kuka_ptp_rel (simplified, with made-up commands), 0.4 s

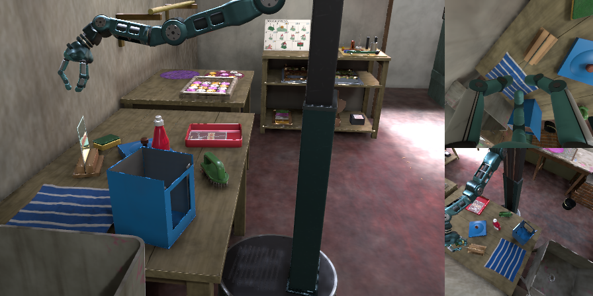R joints -10 65 36 30 -55 161, 739 206 1088, 8 32 -94, -88 -43 -22, 26, tips 0 -21 152, 18 11 152, -18 11 153. Torso joints 751. Base. Camera -139 1359 1431, 25 -88 -40, -96 -27 -1

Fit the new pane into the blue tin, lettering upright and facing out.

PTP_REL {A1 0.00, A2 0.24, A3 -0.02, A4 -0.08, A5 -0.20, A6 0.14}
GRIP(25.9)
SET_torso({t1 -32.5})
